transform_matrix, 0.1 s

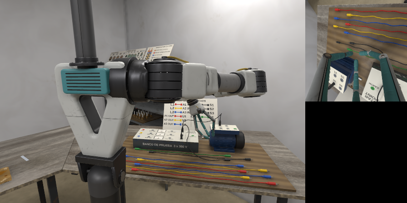R 542 -358 1051, -1 -45 -89, 26 86 -44, 24, tips 0 -18 200, 16 9 199, -16 10 199. Base. Camera -462 -307 1461, 94 26 -21, 26 -97 -3
matrix: -0.966 0.258 -0.011 0.542 0.236 0.862 -0.448 -0.358 -0.106 -0.436 -0.894 1.051; gripper: 0.024; thumb: 0.000 -0.018 0.200; index: 0.016 0.009 0.199; middle: -0.016 0.010 0.199
base: 0.000 0.000 0.000

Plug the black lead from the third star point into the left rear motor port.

matrix: -0.991 0.132 -0.004 0.535 0.107 0.788 -0.606 -0.376 -0.076 -0.601 -0.795 1.028; middle: -0.017 0.009 0.199
